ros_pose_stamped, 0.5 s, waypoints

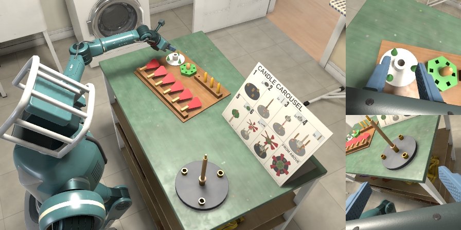R 318 -363 215, 57 65 -50, 58 -75 -31, 110. L 576 638 112, 67 24 -70, 34 -94 0, 42. Base. Camera 224 -644 1180, 17 61 -77, 96 -27 0
right_pose: {position: {x: 0.3177, y: -0.3630, z: 0.2151}, orientation: {x: -0.841, y: -0.205, z: -0.411, w: 0.286}}
right_gripper: {position: 0.1100}
left_pose: {position: {x: 0.5757, y: 0.6384, z: 0.1121}, orientation: {x: -0.908, y: -0.160, z: -0.381, w: 0.067}}
left_gripper: {position: 0.0416}
base: {forward: 0.0000, left: 0.0000, turn_left: 0.000}

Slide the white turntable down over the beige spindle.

right_pose: {position: {x: 0.3176, y: -0.3628, z: 0.2152}, orientation: {x: -0.841, y: -0.205, z: -0.412, w: 0.286}}
left_pose: {position: {x: 0.5900, y: 0.6425, z: 0.0710}, orientation: {x: -0.906, y: -0.161, z: -0.385, w: 0.065}}
